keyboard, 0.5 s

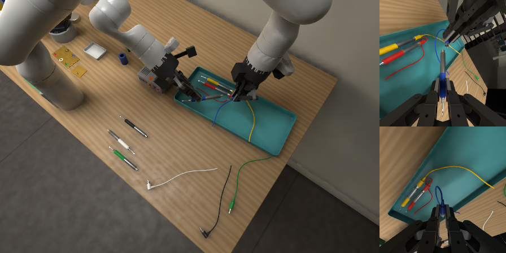R 137 552 349, -21 98 -4, 17 -1 -99, 10. L 4 559 354, 68 62 -39, 12 -61 -78, 11. Camera 654, -2 92 40, 100 2 0

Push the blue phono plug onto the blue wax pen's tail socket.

R> a10 r2 w12 x10 L> x11
